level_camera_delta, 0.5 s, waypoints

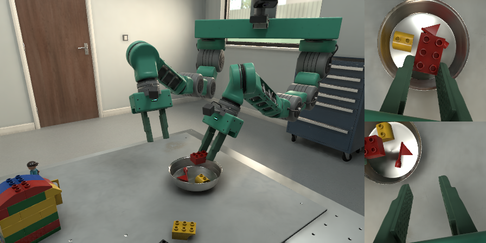R -67 288 649, 19 93 -32, -86 0 -51, 39. L 64 331 628, -42 88 -22, -47 0 88, 31. Base. Camera 399, 0 34 94, 100 0 0

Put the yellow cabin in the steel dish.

R500500500 L501533499500499500469 B500500500
